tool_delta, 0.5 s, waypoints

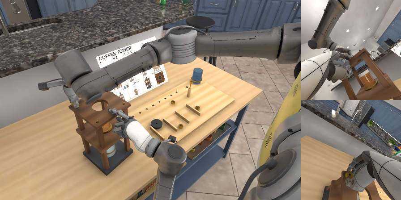R -257 514 579, 0 100 -1, -41 1 91, 18, tips 16 35 133, 26 70 135, 8 68 135, -11 45 62. L -107 585 523, -75 49 44, 43 87 -24, 0, tips 27 -85 102, 32 -119 131, 5 -44 70, -11 -40 63. Base. Camera 836, 2 65 76, 100 -2 0

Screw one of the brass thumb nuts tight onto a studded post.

R499503500500499408507t500501499i499501499m499501499r500498507 L501504503498499501500t500500500i498519505m500500499r500500500 B500500500
